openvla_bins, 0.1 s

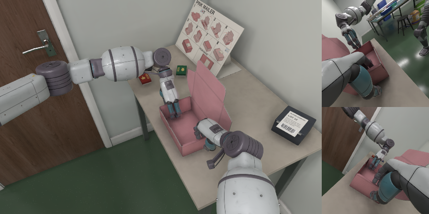R 165 131 935, -3 45 89, -40 -82 40, 28, tips 21 34 153, 30 82 155, 6 82 154. L 45 20 1137, 10 72 69, -39 -61 69, 42, tips 22 -26 153, 30 -91 154, 6 -86 154. Base. Camera 864, -7 -69 -72

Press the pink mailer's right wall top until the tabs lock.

128 128 128 128 128 128 59 128 128 128 128 128 128 128 128 128 128 127 127 128 128 128 81 128 125 128 128 130 128 128 128 128 128 128 128
